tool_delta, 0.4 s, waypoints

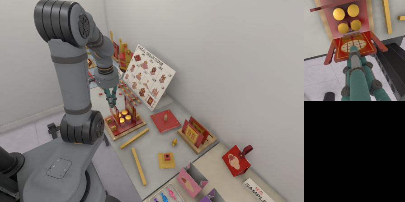R -174 567 553, 0 100 0, 90 0 -43, 10. Base. Camera 1505, 4 70 72, 100 -5 0

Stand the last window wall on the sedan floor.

R501501522500501500497 B500500500
